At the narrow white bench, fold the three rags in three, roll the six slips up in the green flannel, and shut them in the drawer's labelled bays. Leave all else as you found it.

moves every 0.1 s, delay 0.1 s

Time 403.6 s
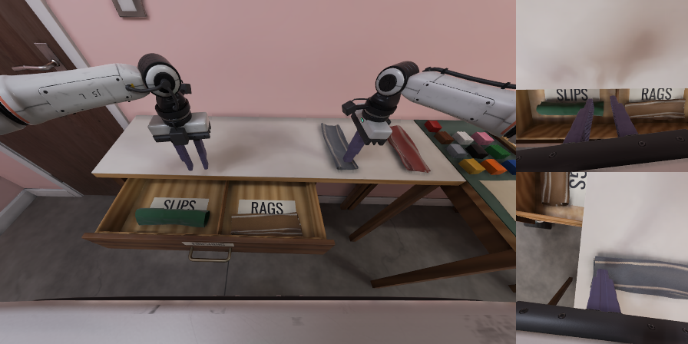C552 R578612350500600500503500600000e613538284 L454603335500600500599500511035e395531289 E500552

R501512501
R500512500
R500508500
hold
hold
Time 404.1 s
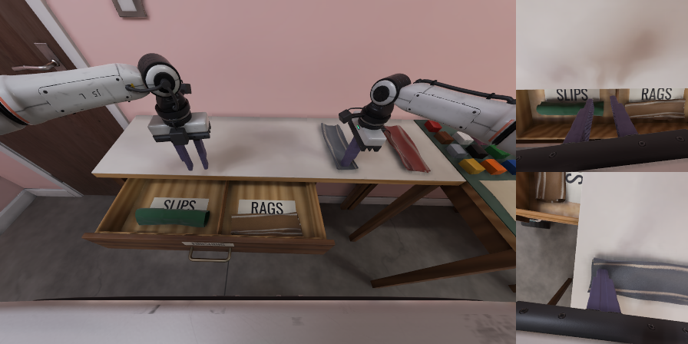C552 R578617350500600500503500600000e612540284 L454603335500600500599500511035e395531289 E500552

hold
R490502500500508500500e496496504
R480502501500515500500e491496508 Le501495500
R475502501500517500500e489502509
R475502500500518500500e488503510
R475502500500518500500
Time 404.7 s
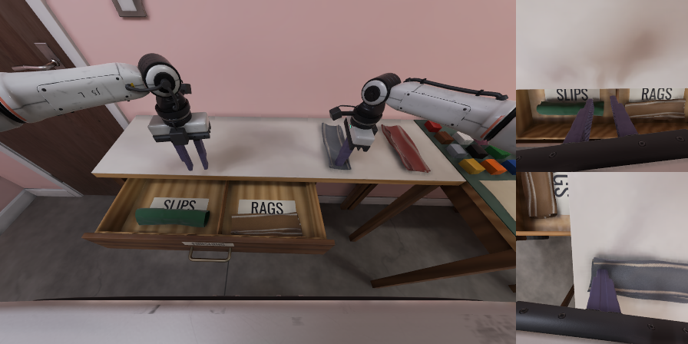C552 R570618351500600500523500597000e608540287 L454603335500600500599500511035e395530289 E500552

R475502500500517500500
R475502500500517500500
R475502500500516500500
R475502500499516501500
R475502500499516501500
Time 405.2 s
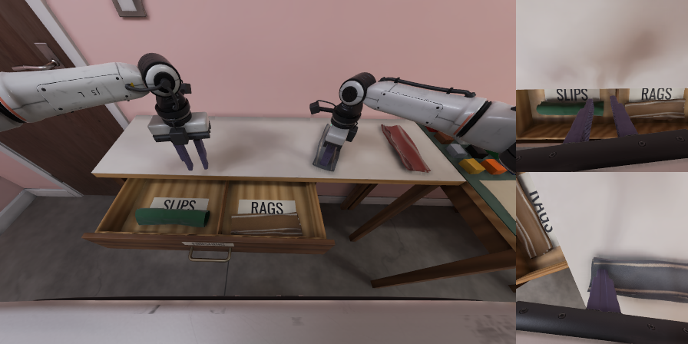C552 R558617351501600501550499587000e603540291 L454603335500600500599500511035e395530289 E500552

R474502500500515500500
R474502500500514500500
R475502500500513500500e483499509
R476502501500513500500
R475502501500513500500
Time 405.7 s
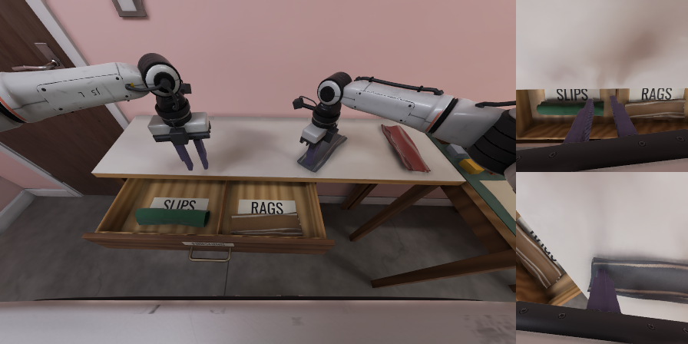C552 R543618352501600500573499568000e592541297 L454603335500600500599500511035e395530289 E500552

R475502500500512500500
R475502500500511501500
R475502500500510501500
R475502500500510500500
R475502500500510500500
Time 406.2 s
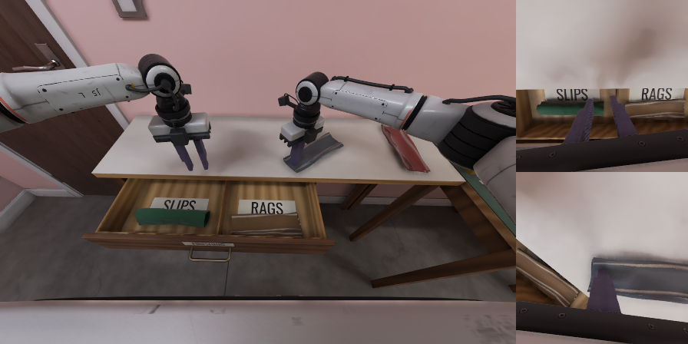C552 R531618352500600500585500553000e585542300 L454603335500600500599500511035e395530289 E500552

R475502500500509500500
R475502500500508500500e479499505
R475502501500508500500e479497504
R475502501500507500500e477500504
R475502500500507500500
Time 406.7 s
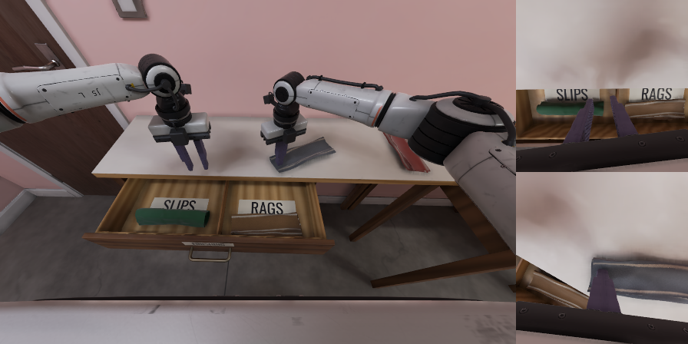C552 R517617353500600500593499537000e571542303 L454603335500600500599500511035e395530290 E500552

R475502500500507500500
R475502500500506501500
R477502500500505501500
R485502500500503500500
hold
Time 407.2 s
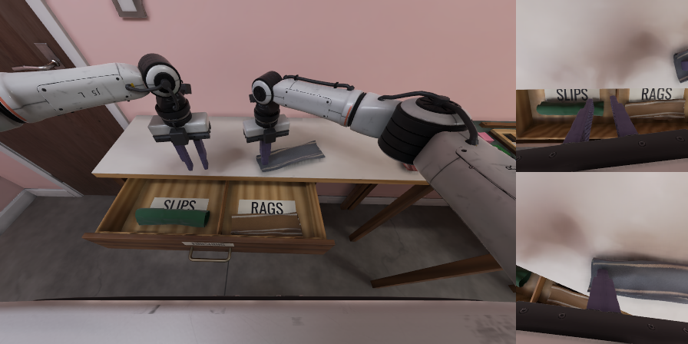C552 R504617353500600500596500526000e560543303 L454603335500600500599500511035e395530289 E500552

hold
hold
R503490501500500500535
R507479502 L501501501
R515481505500499500500 L509501503500498500500
